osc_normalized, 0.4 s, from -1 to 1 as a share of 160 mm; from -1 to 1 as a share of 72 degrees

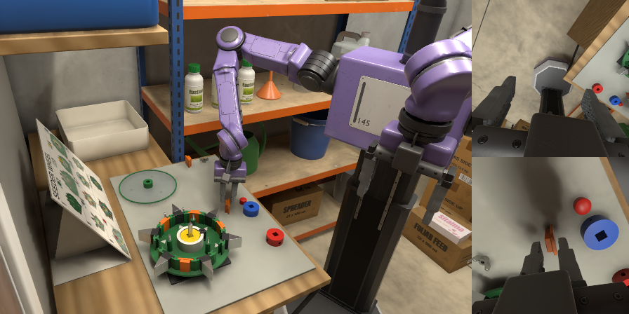R 328 -354 64, 0 0 -100, -64 76 -1, 24. L 525 125 422, 0 0 -100, 0 -100 0, 94. Base. Camera 1067 184 770, -70 -49 -52, -61 79 7

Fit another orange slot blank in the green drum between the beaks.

[0.004, 0.000, -0.064, 0.000, 0.000, 0.000, 0.49, 0.000, 0.000, 0.000, 0.000, 0.000, 0.000, -1.00, 0.000, 0.000, 0.000]
